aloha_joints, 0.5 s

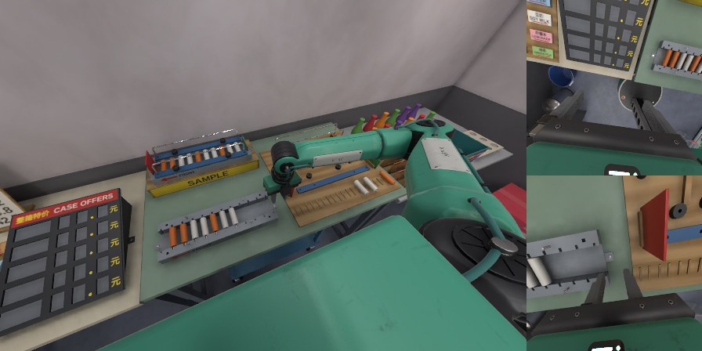R joints 73 55 -91 127 -107 84 74, 432 -216 924, 0 0 -100, -1 -100 0, 35. L joints 19 104 -1 132 112 -94 41, 352 413 1173, 0 0 -100, 0 -100 0, 110. Torso joints 689. Base. Head -22 50. Camera 125 -28 1476, 59 -24 -77, -37 -93 0
[0.337, 1.814, -0.022, 2.308, 1.960, -1.646, 0.709, 1.00, 1.271, 0.952, -1.586, 2.222, -1.869, 1.469, 1.296, 0.31, 0.689, 0.000, 0.000, 0.000, -0.384, 0.871]

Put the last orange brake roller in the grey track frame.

[0.332, 1.816, -0.018, 2.307, 1.959, -1.645, 0.708, 1.00, 1.246, 1.276, -1.554, 2.230, -1.829, 1.400, 0.987, 0.31, 0.689, 0.000, 0.000, 0.000, -0.383, 0.871]
